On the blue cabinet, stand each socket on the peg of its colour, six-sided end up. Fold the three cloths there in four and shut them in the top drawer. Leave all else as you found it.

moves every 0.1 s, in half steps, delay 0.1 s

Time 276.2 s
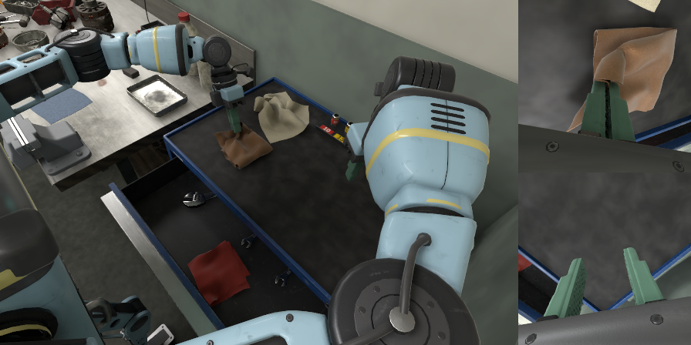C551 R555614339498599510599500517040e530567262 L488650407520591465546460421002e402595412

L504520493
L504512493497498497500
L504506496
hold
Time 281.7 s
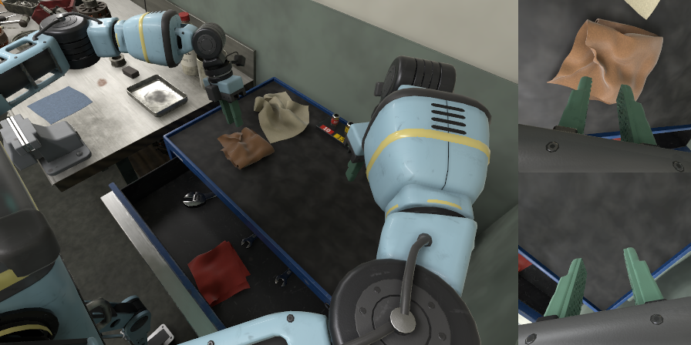C551 R555614339498599510599500517040e530567262 L488639405523595477565467431028e399586414

L500488489507502507503
L500494494504500504500
hold
hold
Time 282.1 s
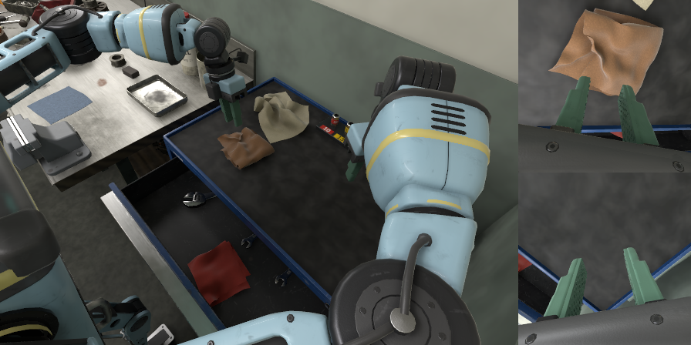C551 R555614339498599510599500517040e530567262 L487636402517597482566476429031e401582412

hold
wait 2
L508502494503502503500
L515504487506502505500
L523506481509504508500
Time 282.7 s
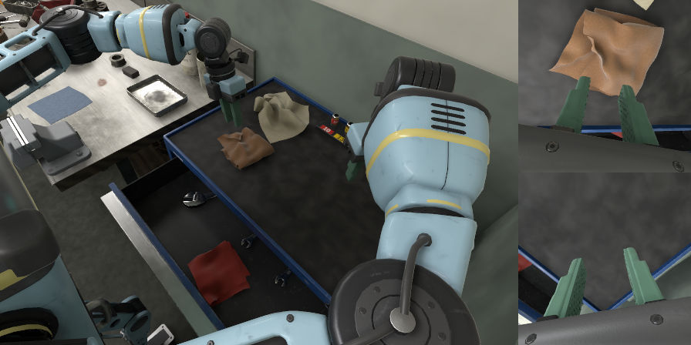C551 R555614339498599510599500517040e530567262 L489637401515597483565477428031e404582411

L529510475513506509503
L536518471517506514500
L541526468519506515500
L544532470519508515500
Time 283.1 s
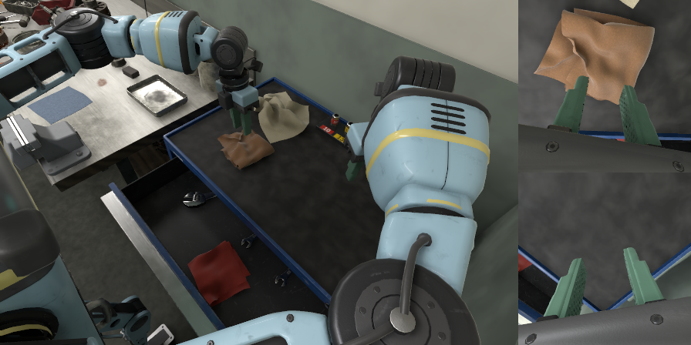C551 R555614339498599510599500517040e530567262 L496640396506600493564491423034e418582402

L542540473517508514500e571508433
L537546478516506512500
L529548484514504511500
L517544491509502505500
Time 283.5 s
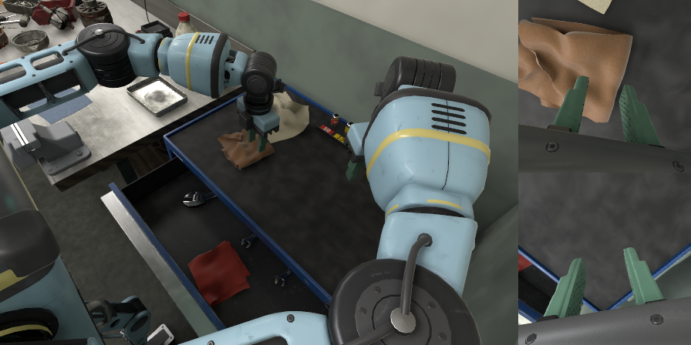C551 R555614339498599510599500517040e530567262 L504649390495600505560507420034e432586387

L504534498
L499524501
L499516501
L500510500
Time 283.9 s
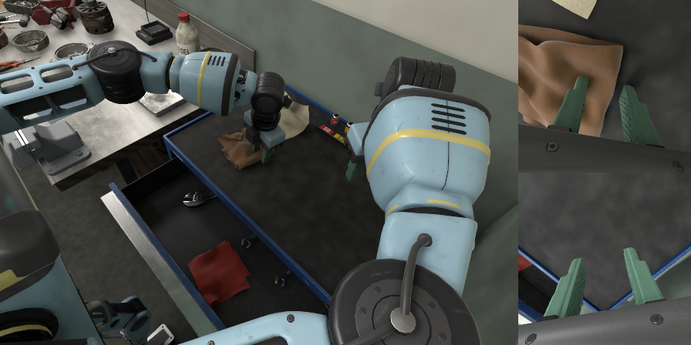C551 R555614340498599510599500517040e530567262 L505656390494600508559510420034e433589385

L501506499
hold
hold
hold
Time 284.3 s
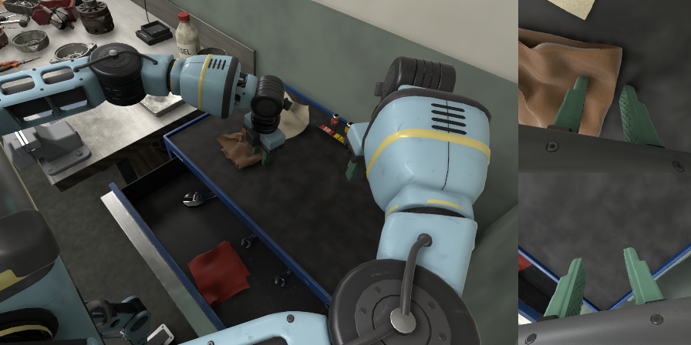C551 R555614339498599510599500517040e530567262 L505657389494600508559510420034e433589385

L500504500
L500506500500500500497
hold
L500504500500500500492
hold
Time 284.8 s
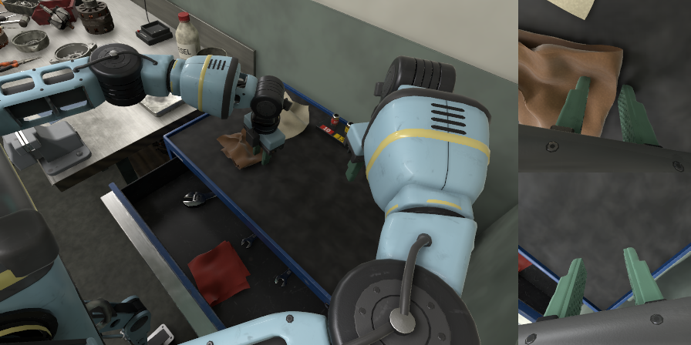C551 R555614339498599510599500517040e530567262 L505657389494600508559510420026e433590385

L500502500500500500494
hold
L499504501500500500495
hold
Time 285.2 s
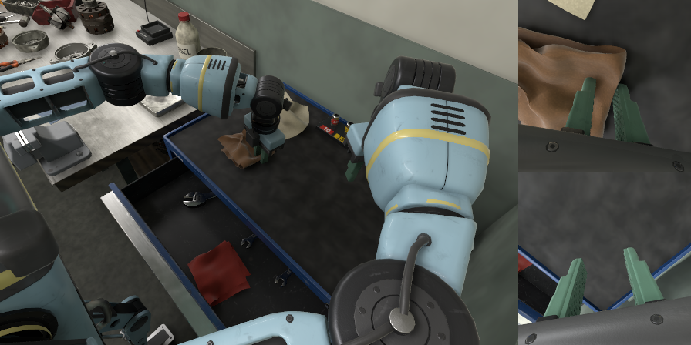C551 R555614339498599510599500517040e530567262 L505657390494599508559510420016e433589386

L497504503499502501495
L496504504
L497504506500500500496
L496504507
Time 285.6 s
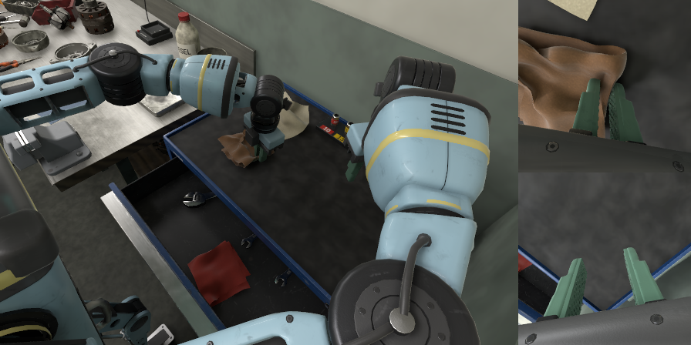C551 R555614339498599510599500517040e530567262 L505657390494599508558510419012e433589386

hold
L496504504
hold
hold
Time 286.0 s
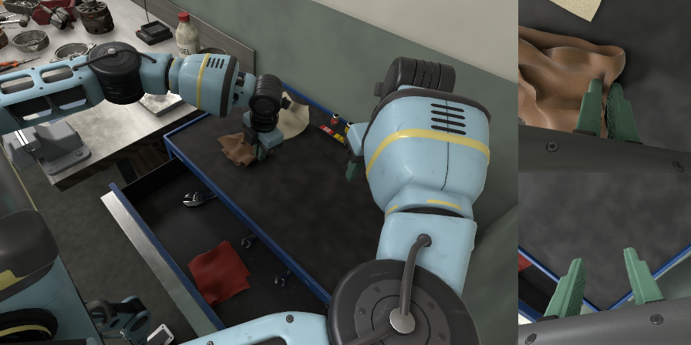C551 R555614339498599510599500517040e530567262 L505657391494599509558510420008e432589387

hold
hold
L499506504
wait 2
L499504501
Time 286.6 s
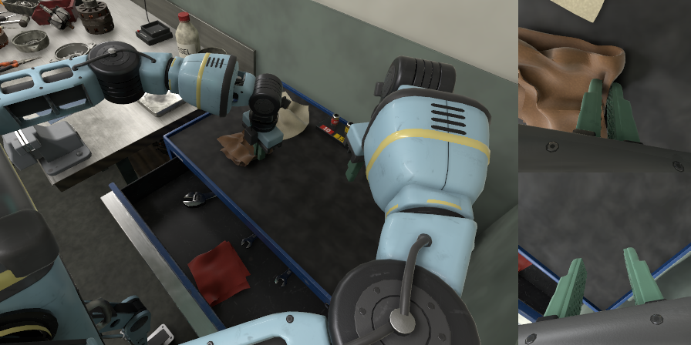C551 R555614339498599510599500517040e530567262 L504657391494599508559510420008e432589387

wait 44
L497500503
L497496503
L496488504497498500500
L496478504
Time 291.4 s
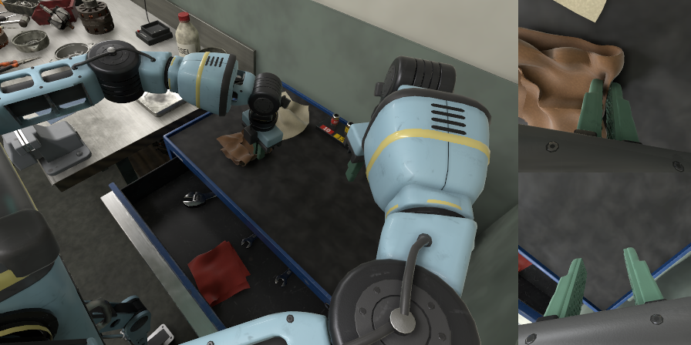C551 R555614339498599510599500517040e530567262 L504656391494599508559510420006e431589387

L495472506499498499495
L495470506499496499500
L495472506
L496476504
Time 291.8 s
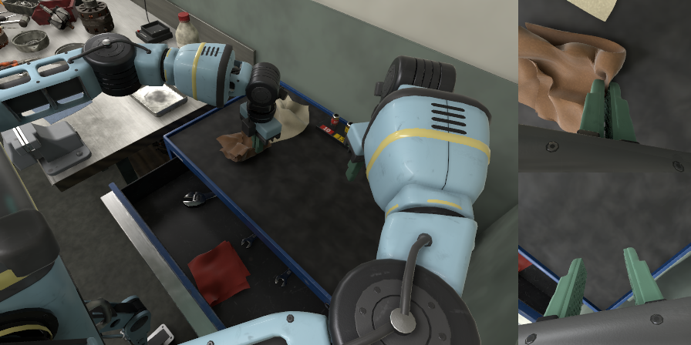C551 R555614339498599510599500517040e530567262 L503649393495600507561508421004e429585390

L497484503500498500500e496484504
L497488503
L499494501
hold
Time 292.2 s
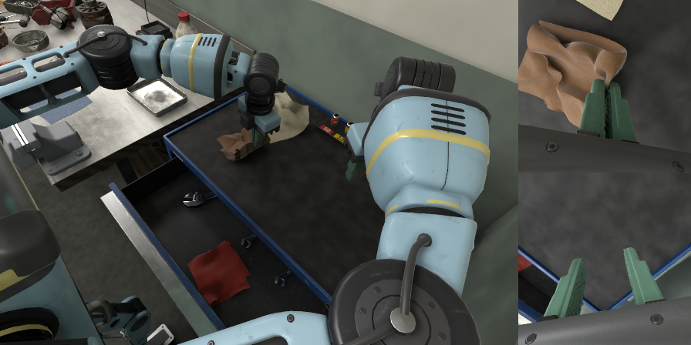C551 R555614339498599510599500517040e530567262 L502646393495600507561508421004e429583391

hold
hold
L497494503
L495486506
L490476510500498500500
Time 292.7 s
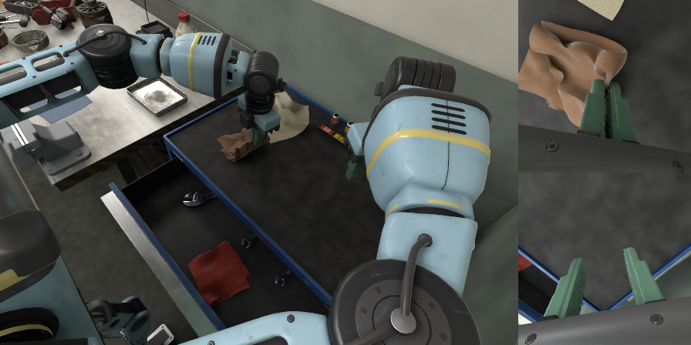C551 R555614339498599510599500517040e530567262 L502645394495600507561508421004e428582392

L486470512
L482462516500498500500
L479458516500496500500
L481454515
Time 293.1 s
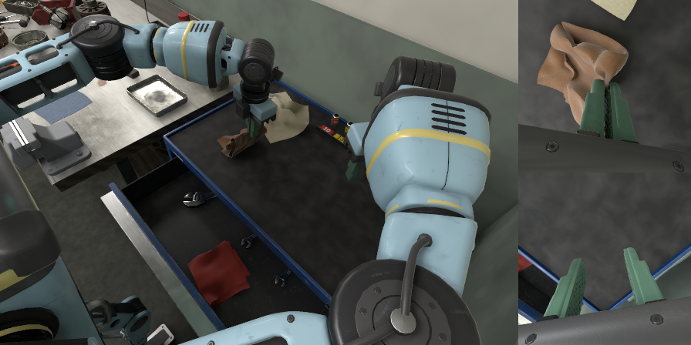C551 R555614339498599510599500517040e530567262 L499639396495600507562508422004e425579394

L481452512499496501500
L476450508500496503500e479466511
L472446501501496501500
L467446494501496501500
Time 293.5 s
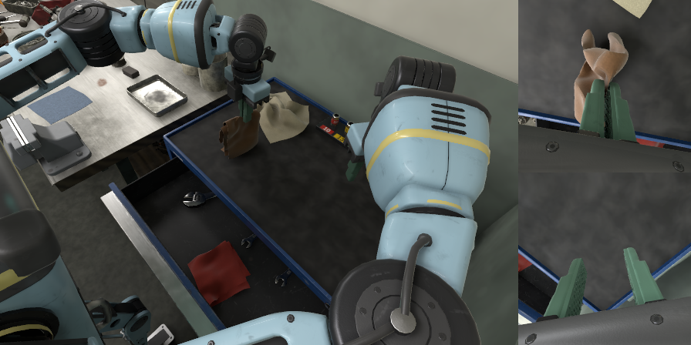C551 R555614339498599510599500517040e530567262 L495628399494600506564508424004e421573398

L464452491501496501500
L463464490501496501500
L460474487500496503500
L457486487
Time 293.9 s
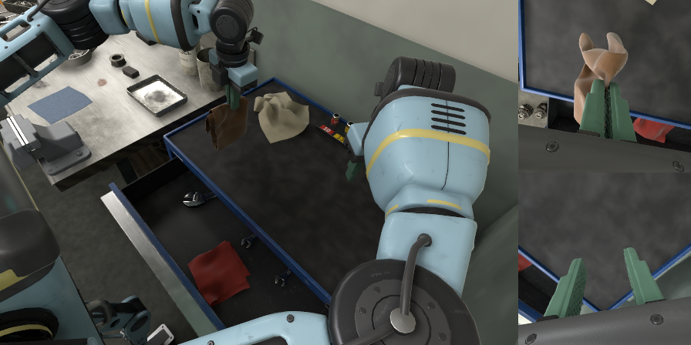C551 R555614339498599510599500517040e530567262 L486617397494600507567510426004e412566403

L454492487
L451498485e460488522
L448498482
L447496480
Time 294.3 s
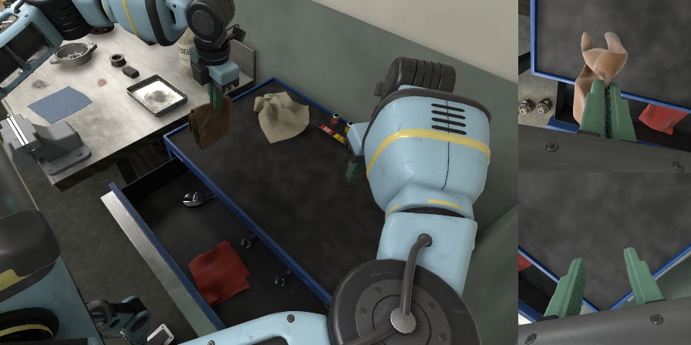C551 R555614339498599510599500517040e530568262 L476616393493600507567510427004e404563408

L446496479
L444498478
L445498476
L447498475
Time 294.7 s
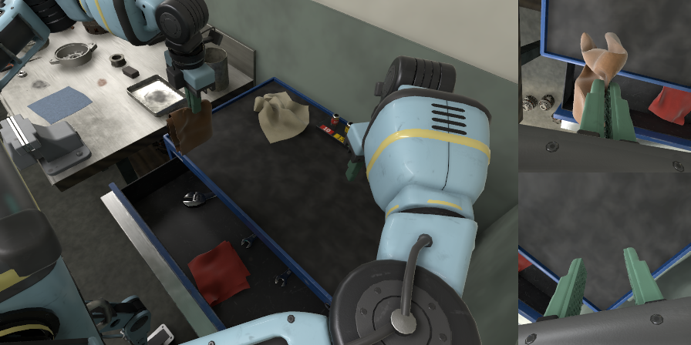C551 R555614339498599510599500517040e530568262 L464615388493600507567510427004e394563412

L447500475e464490510
L448502476
L450502475
L451506473
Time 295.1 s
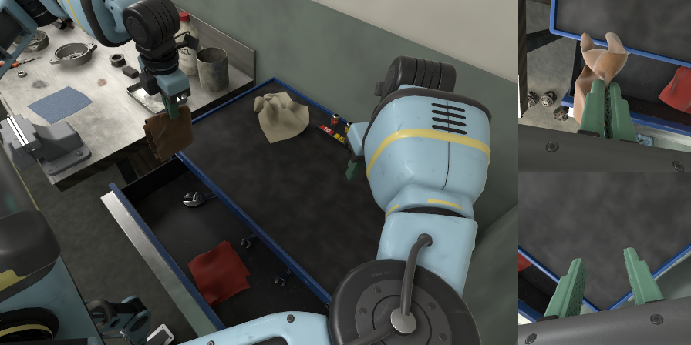C551 R555614339498599510599500517040e530567262 L452615383493600507567510427004e387561414

L453506475
L454508473
L455508475
L461508477
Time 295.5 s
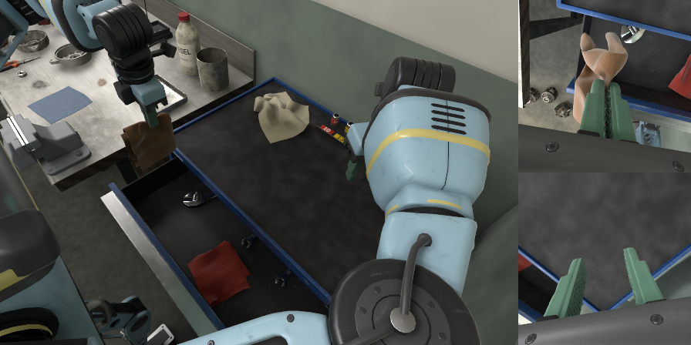C551 R555614339498599510599500517040e530567262 L443616377493600507567510427004e382562415

L470508480
L478506485
L484504491e493494499
L491502495
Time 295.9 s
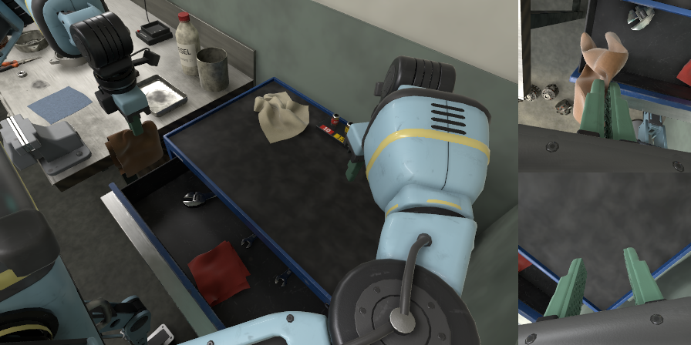C551 R555614339498599510599500517040e530567262 L435618373493600507567510427004e378562416

hold
hold
hold
hold
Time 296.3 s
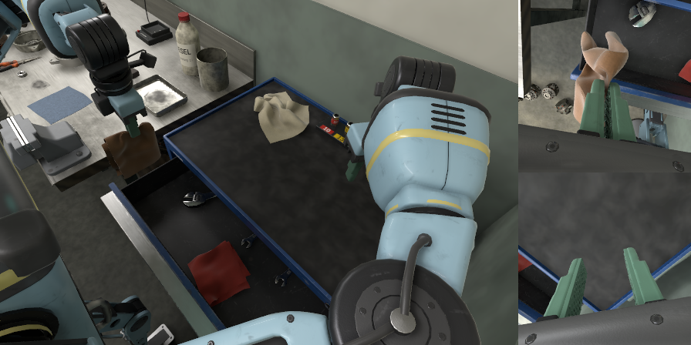C551 R555614339498599510599500517040e530567262 L435618372493600507567510427004e378561416

hold
hold
hold
hold
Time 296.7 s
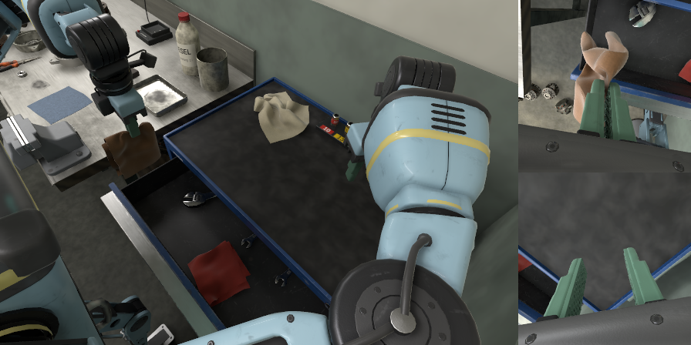C551 R555614339498599510599500517040e530567262 L435618372493600507567510427004e378561416

hold
hold
hold
hold
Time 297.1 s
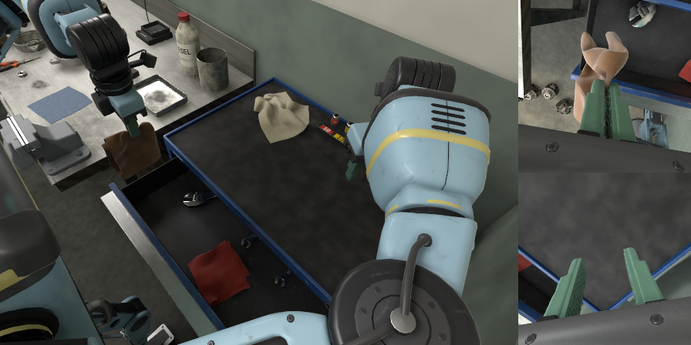C551 R555614339498599510599500517040e530567262 L435618372493600507567510427004e378561416

hold
L503506497
L505512494
L507518490
L508524488
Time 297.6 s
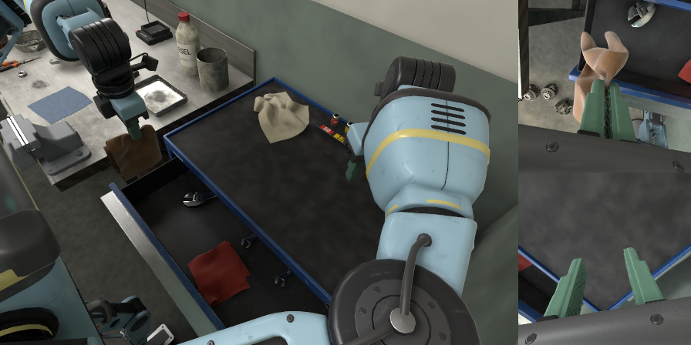C551 R555614339498599510599500517040e530567262 L436620371493600507567510427004e380562416

L509532487
L511538486501500499500
L509540487
L507540490
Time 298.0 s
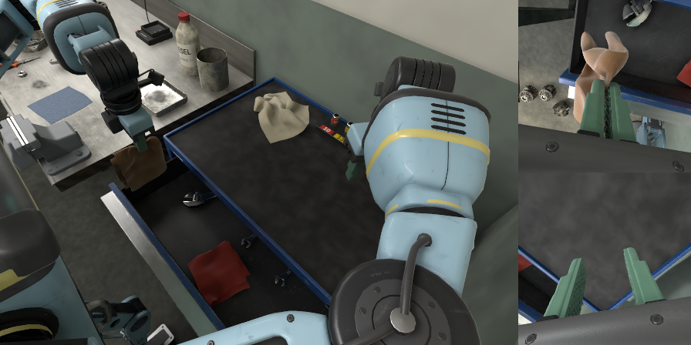C551 R555614339498599510599500517040e530567262 L438628368493599508567510427004e385566416

L503542494
L500542497
L499544499
L496544502e503518503
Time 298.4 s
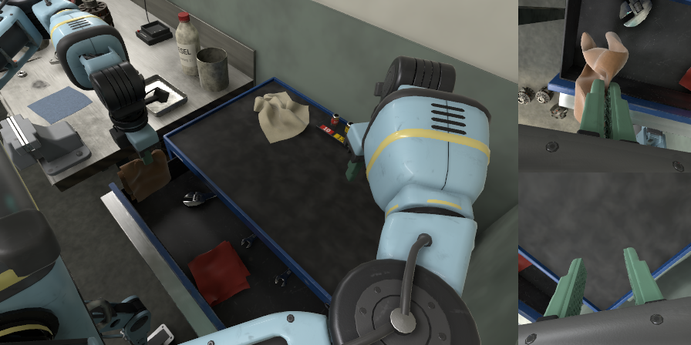C551 R555614339498599510599500517040e530567262 L438638367493599508567510427004e388571416

L493546502e500518503
L493544504
L493542504
L490540507
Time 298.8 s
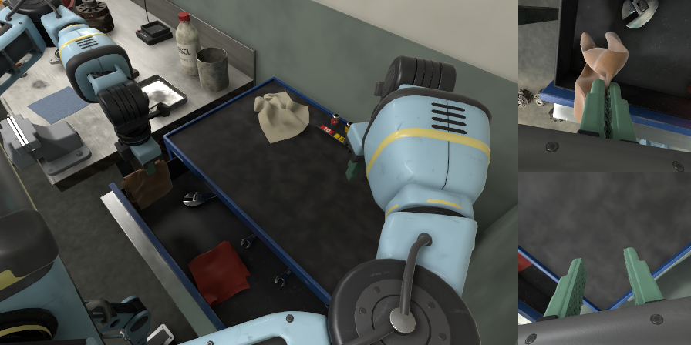C551 R555614339498599510599500517040e530567262 L437647368493599508567510427004e388574417

L485536513
L479532519
L475528523
L473528526
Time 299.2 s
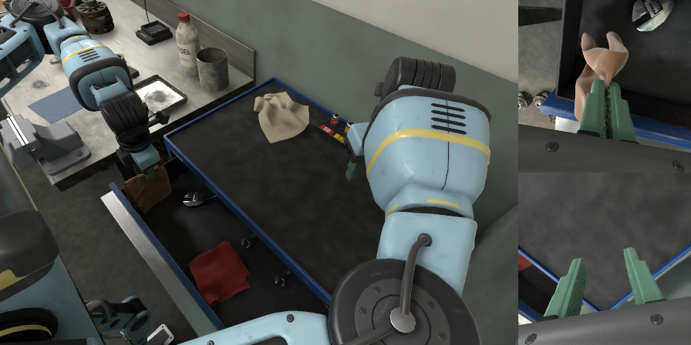C551 R555614339498599510599500517040e530567262 L433654371493599508567510427004e384579418

L478532523501500501500
L482534519504500504500
L489538514510500510500
L492540509512498511500e535512495
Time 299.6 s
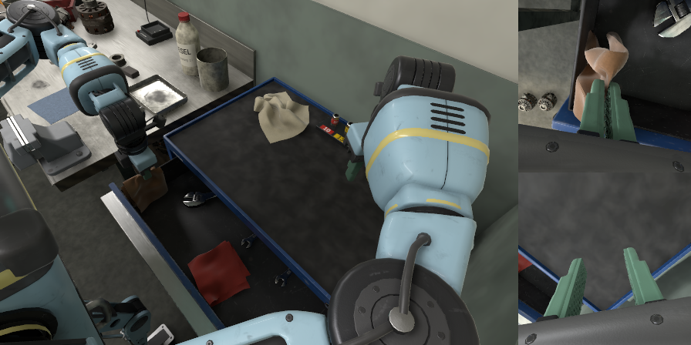C551 R555614339498599510599500517040e530567262 L428662376491599510567513427004e378583420

L501538499509500508500
L511534488
L519530480
L525530474
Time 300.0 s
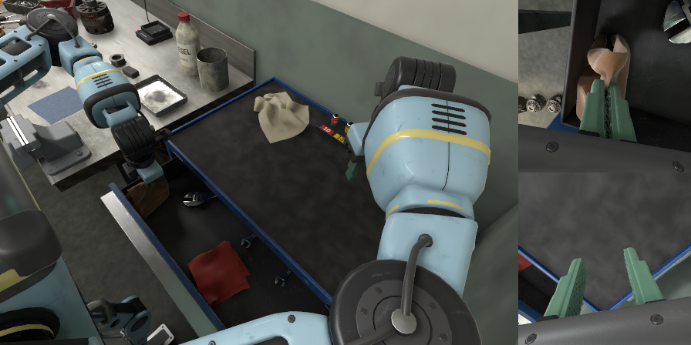C551 R555614339498599510599500517040e530567262 L430671374486598515566520428004e388588418

L527528471
L529528469
L526528469
L523528472
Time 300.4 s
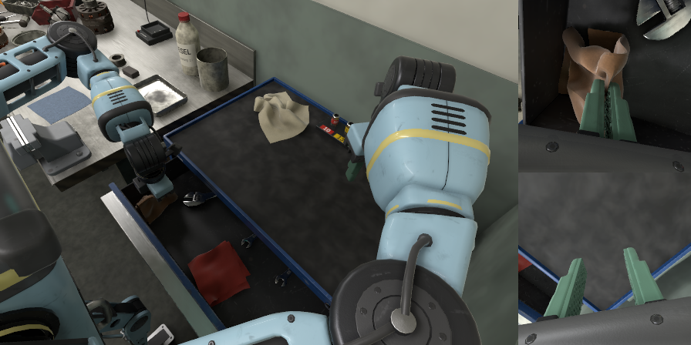C551 R555614339498599510599500517040e530567262 L436677368486598515566521428004e398594414

L523530475
L523530475e532518481
L523526475e530516479
L523524475e529518481
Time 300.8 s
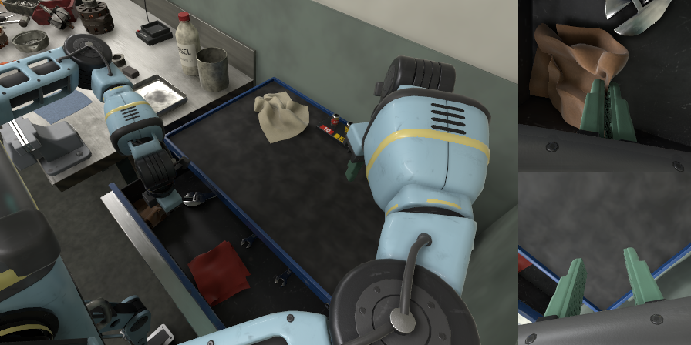C551 R555614339498599510599500517040e530567262 L440683363486598515566520428004e404598411

L522520477e528516482
L518514481
L514506485
L508504488
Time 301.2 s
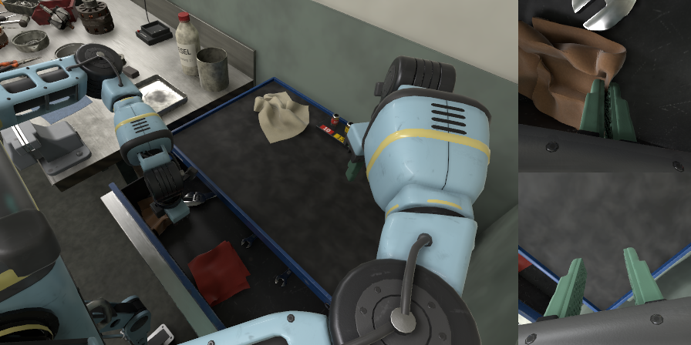C551 R555614339498599510599500517040e530567262 L445687358486598515566520428004e411602406

L504502496
L501502499
hold
L500500500
L500500500500500500510
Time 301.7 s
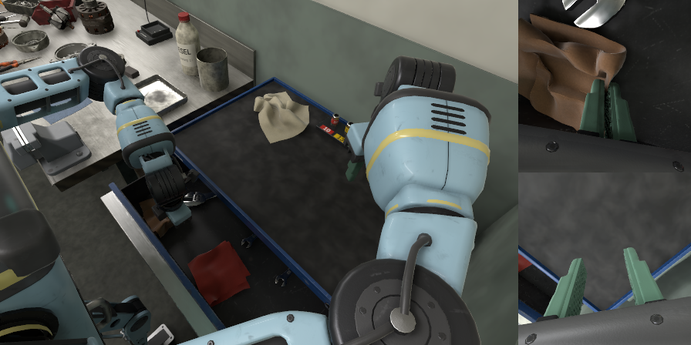C551 R555614339498599510599500517040e530567262 L445687357486598515566520428004e411602405

L500500500500500500507
hold
hold
L500500500500500500509
hold
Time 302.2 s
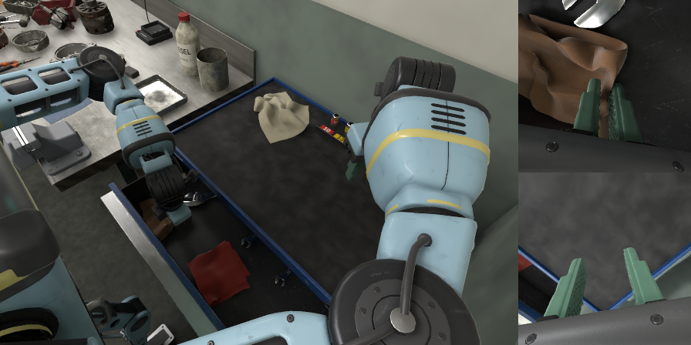C551 R555614339498599510599500517040e530567262 L445687357486598515566520428011e411602405

hold
hold
L500500500500500500509
hold
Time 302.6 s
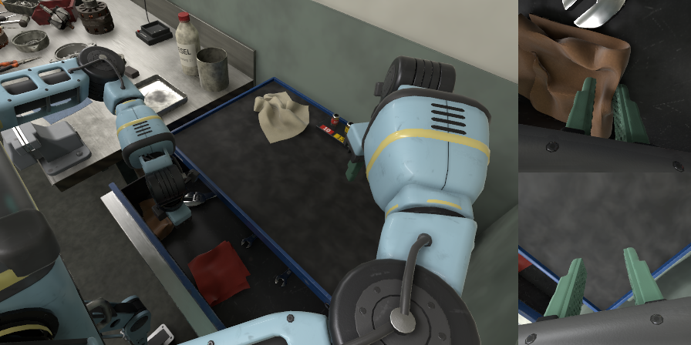C551 R555614339498599510599500517040e530567262 L446687357486598515566520428020e411602405

hold
hold
L501490499
L504482498
L507470496
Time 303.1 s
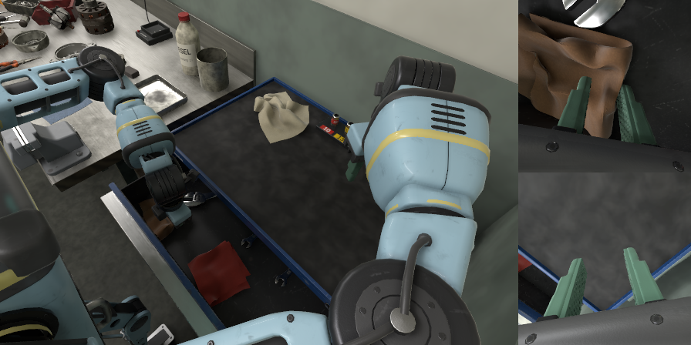C551 R555614339498599510599500517040e530567262 L446686357486598515566520428029e411601405

L508460494
L508450497499500499500
L507440501497500497500
L506434503496500496500e488456513
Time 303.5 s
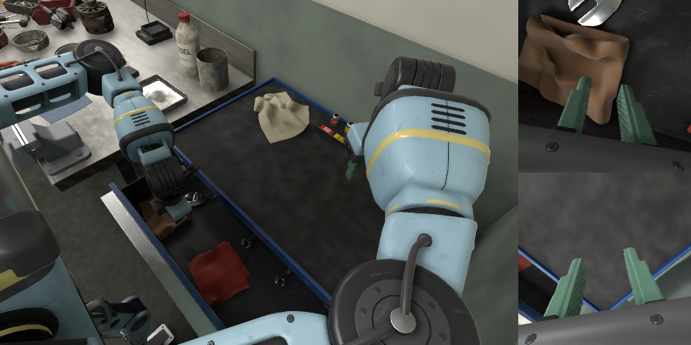C551 R555614339498599510599500517040e530567262 L447678356487598514566520428029e412597406

L504432504496498496500e486454512
L503430503496500496500e483458512
L504432504496500496500e482462510
L507436504494500497500e483464509
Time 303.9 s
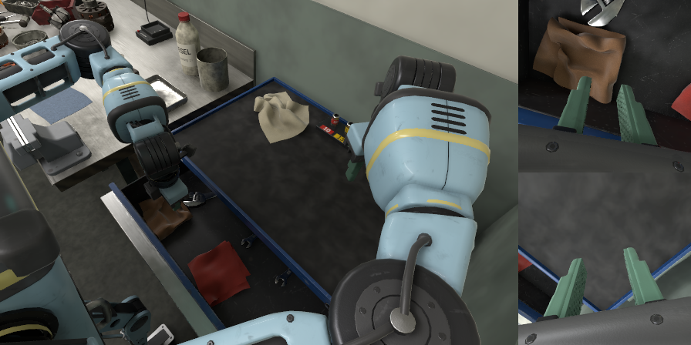C551 R555614339498599510599500517040e530567262 L449663357490599511567515427029e408588409

L509438505494500497503
L509444511494500495500
L513448518494500495507
L518454531494500495500
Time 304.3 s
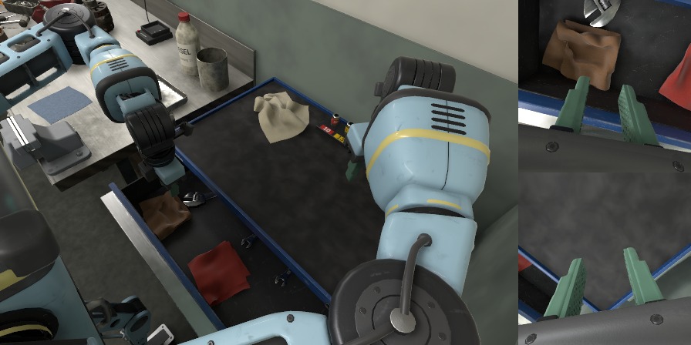C551 R555614339498599510599500517040e530567262 L450649358494600507567509427032e404580411

L521458539494500495503
L521466542494500495500
L520474538494500495500
L515482531
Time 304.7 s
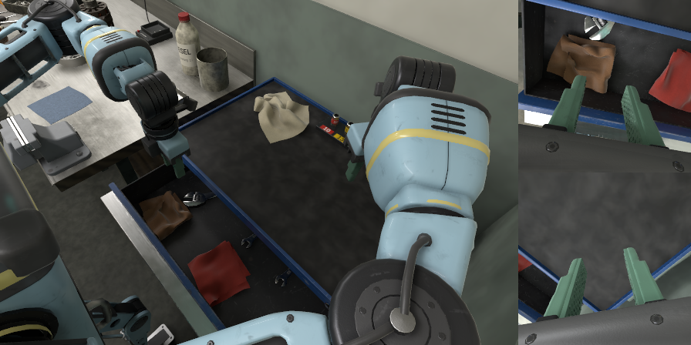C551 R555614339498599510599500517040e530567262 L455639367498600502568502426039e396577414

L509488520499500499500
L505494510
hold
hold
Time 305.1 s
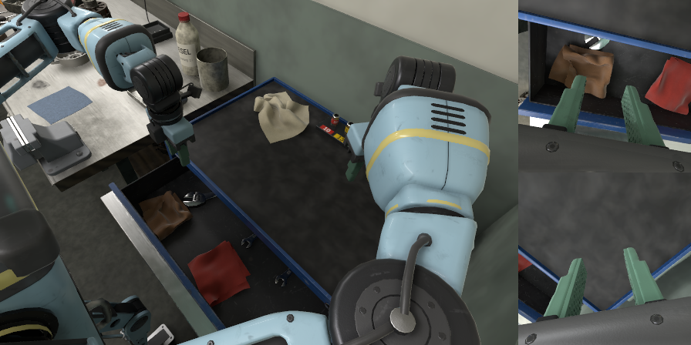C551 R555614339498599510599500517040e530567262 L457637371500600500568500426039e395577415

R493502507501498499500 L503496511499504499500
R485504516503498500500 L508490524500508497500
R477508528504498501500 L511484538503512497500
R471512536504496501500 L516478550503518497500
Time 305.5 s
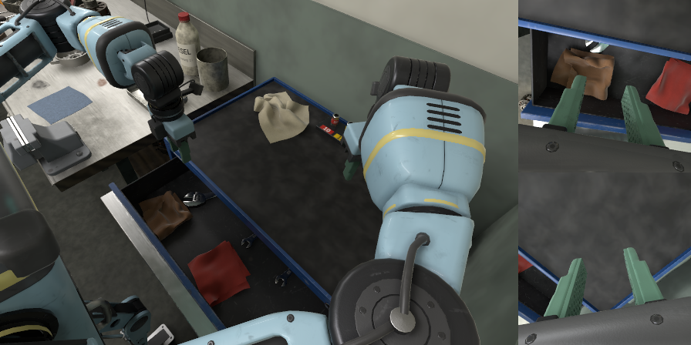C551 R553615342498599511598500518040e530568264 L458635374501600500564500423039e392576416

R463516545506494503500 L522474564501522496500e482488505
R456516555507494501500 L526474574503526494500e483488503
R457518561509496503500 L529478577505528494500e489494503
R458520562509494503500 L532482577505530494500e493500502
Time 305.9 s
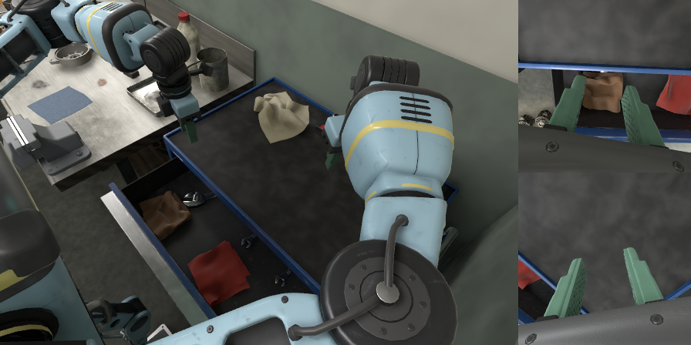C551 R544618353496599516598500522040e528570271 L463630389505600502550499413039e389574417

R459524561509494503500 L536490575504530493500e499506501
R461518562510494501500 L539492572503530491500e503506500
R461526559509494503500 L539500570503530491500e508510500
R462522561510494501497 L542500569502530489497e513510498
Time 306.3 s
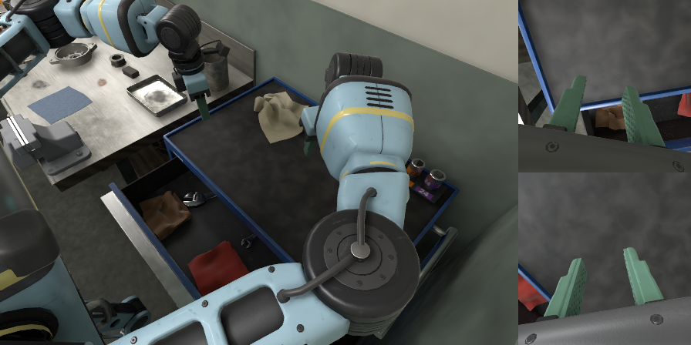C551 R535623366494597522596500526040e525573280 L471628406510599502528499404039e390576417

R464524562509494503500 L543504568501530490497
R467524565509494503496 L543506565501530490500
R472526565507494501500e471516552 L544510564501530490500
R474526563507494501500e468516552 L544512561503528491500
